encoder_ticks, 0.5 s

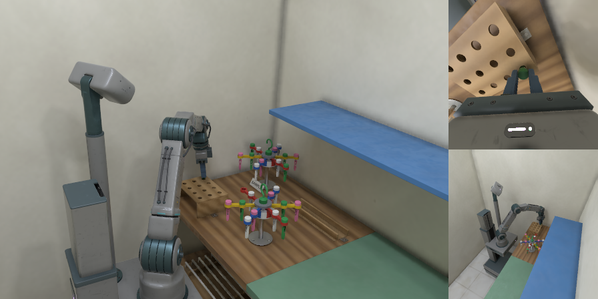R joints -55 30 -1 82 -6 67 80, 411 446 102, 10 -4 -99, 41 91 1, 21. Torso joints 377. Base. Camera -287 -1035 934, 43 81 -40, 89 -46 3
1421,2385,2031,2983,1983,2805,2962,21,377,0,0,2048

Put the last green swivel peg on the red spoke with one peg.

1437,2332,2031,2898,1987,2940,2932,0,377,0,0,2048
